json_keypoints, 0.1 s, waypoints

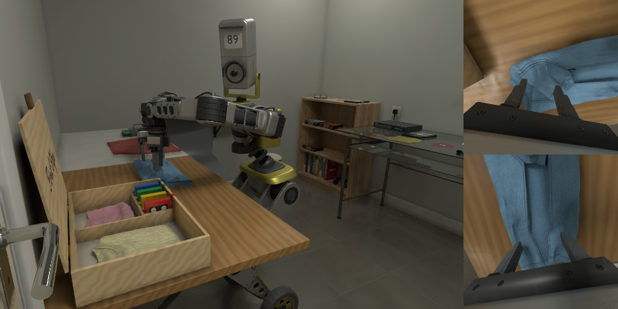R 371 -207 47, -1 12 -99, 100 -1 -1, 77. L 417 12 73, 3 0 -100, -52 -86 -1, 54. Base. Camera 738 1091 423, -49 -83 -27, -86 51 1
{"right": {"points": [372.1, -221.7, 165.8, 323.0, -206.8, 47.0, 419.9, -208.2, 46.2]}, "left": {"points": [414.1, 12.3, 193.3, 398.2, -19.5, 72.9, 436.5, 43.7, 73.9]}, "base": [0.0, 0.0, 0.000]}

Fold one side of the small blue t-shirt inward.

{"right": {"points": [371.5, -225.1, 166.1, 322.8, -210.6, 47.1, 419.7, -212.0, 46.7]}, "left": {"points": [409.9, 18.9, 194.9, 386.8, -11.2, 74.5, 435.6, 50.2, 75.4]}}
